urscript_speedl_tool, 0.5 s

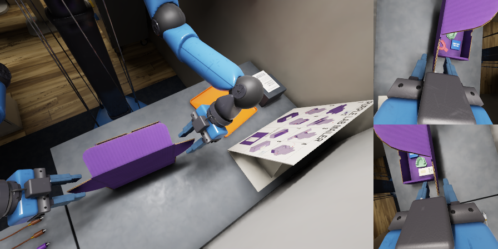R -244 487 62, 51 82 26, 43 2 -90, 37. L 42 488 197, -53 82 -23, -43 -3 90, 45. Base. Camera 678, 7 88 46, 100 -8 0

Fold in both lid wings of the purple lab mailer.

speedl(in_tool([0.000, 0.000, 0.000, 0.00, 0.00, 0.00]), a=5) # right
rq_move(235) # right
speedl(in_tool([0.001, 0.000, 0.001, -0.01, 0.00, 0.00]), a=5) # left
rq_move(237) # left
set_base([0.000, 0.000, 0.000])
